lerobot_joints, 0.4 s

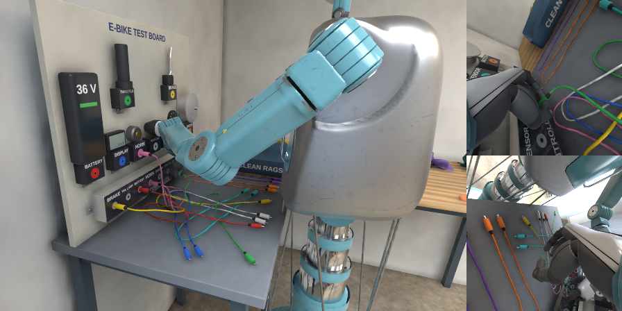R joints 91 72 -120 132 90 -31 -71, 310 -194 115, 32 9 -94, -37 93 -4, 12, tips 17 28 106, 18 66 108, 6 43 74. L joints 50 3 -54 68 53 -58 -54, 527 -62 63, 30 0 -95, 1 100 0, 1, tips 18 -35 106, 19 -57 107, 6 -45 62. Torso joints 336. Base. Camera 92 738 429, 26 -92 -30, -96 -29 4
{"right_j1.pos": 91.5, "right_j2.pos": 72.2, "right_j3.pos": -120.3, "right_j4.pos": 131.9, "right_j5.pos": 90.2, "right_j6.pos": -31.3, "right_j7.pos": -71.1, "right_grip.pos": 13, "right_thumb_x.pos": 17.3, "right_thumb_y.pos": 27.8, "right_thumb_z.pos": 106.5, "right_index_x.pos": 17.7, "right_index_y.pos": 66.3, "right_index_z.pos": 107.9, "right_middle_x.pos": 6.3, "right_middle_y.pos": 43.5, "right_middle_z.pos": 74.0, "left_j1.pos": 50.3, "left_j2.pos": 3.2, "left_j3.pos": -53.5, "left_j4.pos": 68.3, "left_j5.pos": 52.7, "left_j6.pos": -58.2, "left_j7.pos": -53.6, "left_grip.pos": 1, "left_thumb_x.pos": 18.3, "left_thumb_y.pos": -35.2, "left_thumb_z.pos": 105.8, "left_index_x.pos": 18.7, "left_index_y.pos": -57.0, "left_index_z.pos": 107.4, "left_middle_x.pos": 6.3, "left_middle_y.pos": -44.9, "left_middle_z.pos": 62.3, "t1.pos": 336.4, "forward.pos": 0.0, "left.pos": 0.0, "turn_left.pos": 0.0}

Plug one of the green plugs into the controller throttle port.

{"right_j1.pos": 91.5, "right_j2.pos": 72.2, "right_j3.pos": -120.3, "right_j4.pos": 131.9, "right_j5.pos": 90.3, "right_j6.pos": -31.3, "right_j7.pos": -71.1, "right_grip.pos": 13, "right_thumb_x.pos": 17.4, "right_thumb_y.pos": 27.4, "right_thumb_z.pos": 106.8, "right_index_x.pos": 17.6, "right_index_y.pos": 66.5, "right_index_z.pos": 108.0, "right_middle_x.pos": 6.0, "right_middle_y.pos": 43.6, "right_middle_z.pos": 74.7, "left_j1.pos": 51.2, "left_j2.pos": 2.5, "left_j3.pos": -53.7, "left_j4.pos": 65.5, "left_j5.pos": 54.0, "left_j6.pos": -56.8, "left_j7.pos": -58.0, "left_grip.pos": 0, "left_thumb_x.pos": 19.7, "left_thumb_y.pos": -44.4, "left_thumb_z.pos": 101.8, "left_index_x.pos": 20.7, "left_index_y.pos": -46.7, "left_index_z.pos": 100.5, "left_middle_x.pos": 6.3, "left_middle_y.pos": -45.4, "left_middle_z.pos": 61.7, "t1.pos": 336.4, "forward.pos": 0.0, "left.pos": 0.0, "turn_left.pos": 0.0}
